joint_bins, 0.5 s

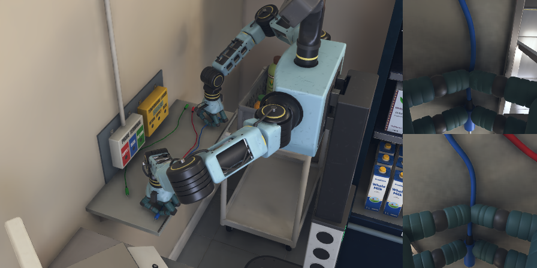R joints 88 46 -120 107 78 -61 85, 419 -192 -8, 0 0 -100, 93 -36 0, 0, tips 19 -5 108, 19 7 108, -19 10 108, -19 -10 107. L joints 87 68 -120 113 75 -61 50, 389 300 -6, 0 0 -100, -100 -2 0, 0, tips 19 5 109, 19 -6 109, -19 -9 107, -19 9 107. Torso joints 850. Camera -161 1224 1152, 32 -72 -62, -92 -40 -1

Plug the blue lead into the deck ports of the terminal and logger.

143 126 131 133 140 119 69 0 128 128 128 128 128 128 128 128 128 128 128 128 146 117 131 133 140 112 83 0 128 129 129 128 126 130 128 126 130 128 130 130 128
